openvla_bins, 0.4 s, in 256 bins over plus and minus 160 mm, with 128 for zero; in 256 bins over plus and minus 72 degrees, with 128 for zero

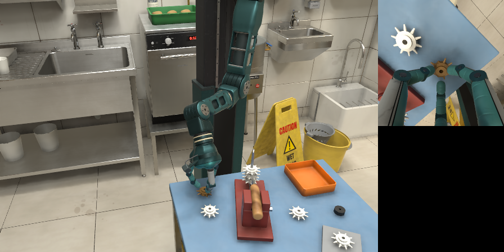R 53 193 1043, 2 87 50, -35 -46 82, 29, tips 0 -23 152, 20 11 153, -20 11 152. Base. Camera 1591, -2 -86 -50

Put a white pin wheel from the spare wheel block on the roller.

150 92 91 113 125 129 49 128 128 128 128 128 128 129 128 128 128 128 128
